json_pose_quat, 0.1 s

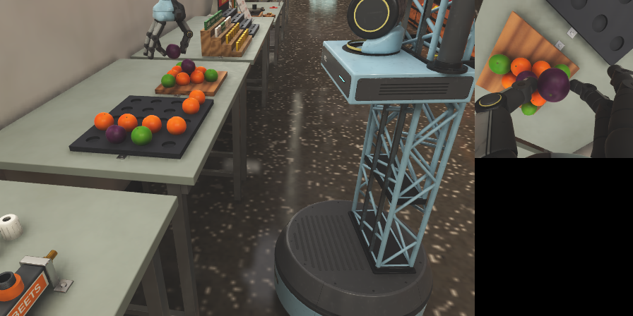R 695 -314 989, 0 1 -100, 89 45 0, 50, tips 0 -38 176, 30 95 176, 0 35 178, -30 95 176. Camera 448 1068 1318, 1 -86 -51, -100 0 -2
{"arm": {"position": [0.695, -0.314, 0.989], "rotation": [0.001, -0.526, -0.850, -0.003], "gripper": 0.050, "thumb": [0.000, -0.038, 0.176], "index": [0.030, 0.095, 0.176], "middle": [0.000, 0.035, 0.178], "ring": [-0.030, 0.095, 0.176]}}

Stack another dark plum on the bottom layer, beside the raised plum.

{"arm": {"position": [0.669, -0.377, 0.992], "rotation": [0.001, -0.529, -0.849, 0.001], "gripper": 0.036, "thumb": [0.000, -0.031, 0.175], "middle": [0.000, 0.024, 0.176], "ring": [-0.030, 0.095, 0.177]}}
